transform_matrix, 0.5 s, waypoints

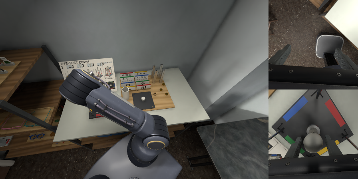R 517 -132 930, 0 -1 -100, -41 91 -1, 57. L 424 332 1173, 0 0 -100, 0 -100 0, 110. Base. Head -42 52. Camera 29 -49 1601, 45 -41 -79, -67 -74 0
right matrix: -0.913 -0.409 -0.002 0.517 -0.409 0.913 -0.008 -0.132 0.005 -0.006 -1.000 0.930; gripper: 0.057
left matrix: 1.000 0.000 -0.002 0.424 0.000 -1.000 -0.002 0.332 -0.002 0.002 -1.000 1.173; gripper: 0.110
base: 0.000 0.000 0.000
head: -0.736 0.907

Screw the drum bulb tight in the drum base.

right matrix: 0.058 -0.998 -0.001 0.517 -0.998 -0.058 -0.005 -0.133 0.005 0.002 -1.000 0.933
left matrix: 1.000 0.000 -0.001 0.423 0.000 -1.000 -0.001 0.332 -0.001 0.001 -1.000 1.173
